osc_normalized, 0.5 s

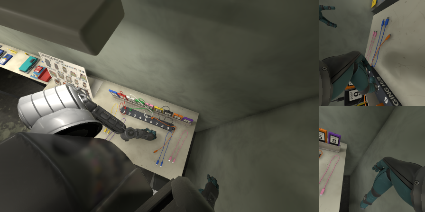R 251 -266 257, -1 0 -100, 100 0 -1, 96, tips 15 -12 123, 21 106 124, 4 106 125, -13 107 122. L 198 146 87, 56 24 -79, -31 95 6, 11, tips 17 -29 106, 17 -65 108, 6 -44 74, -10 -40 66. Base. Camera 191 42 972, 19 25 -95, 80 -59 0

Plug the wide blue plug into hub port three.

[0.000, 0.000, 0.000, 0.000, 0.000, 0.000, -1.00, 0.000, 0.000, 0.000, 0.000, 0.000, 0.000, 0.000, 0.000, 0.000, 0.000, 0.000, 0.000, -0.107, -0.395, -0.024, -0.102, 0.484, -0.266, 0.77, 0.000, 0.000, 0.000, 0.000, 0.000, 0.000, 0.000, 0.000, 0.000, 0.000, 0.000, 0.000, 0.000, 0.000, 0.000]
